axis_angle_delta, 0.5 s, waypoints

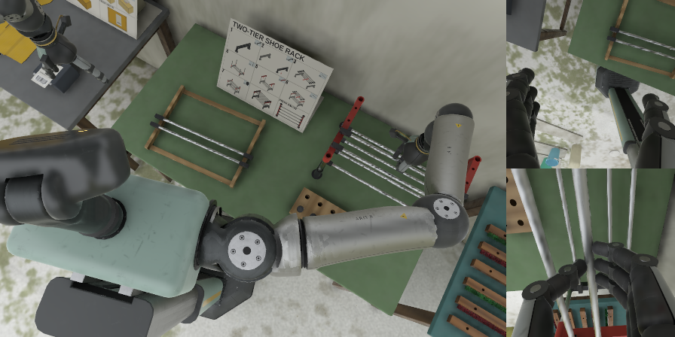R 467 -629 254, 1 1 -100, 95 -32 1, 6, tips 0 -13 144, 23 10 146, 0 11 146, -23 11 146. L 429 361 444, -1 1 -100, 0 -100 -1, 126, tips 0 76 145, 23 -74 147, 0 -74 147, -23 -74 147. Base. Camera 39 -260 1260, 28 8 -96, 24 -97 -1

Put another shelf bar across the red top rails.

right position: 0.0 0.0 -1.1; gripper: 0.0; thumb: 0.0 2.0 -1.0; index: 0.0 -1.3 -0.6; middle: 0.0 -1.3 -0.5; ring: 0.0 -1.1 -0.5
left position: 0.0 0.0 0.0
base: 0.0 0.0 0.0
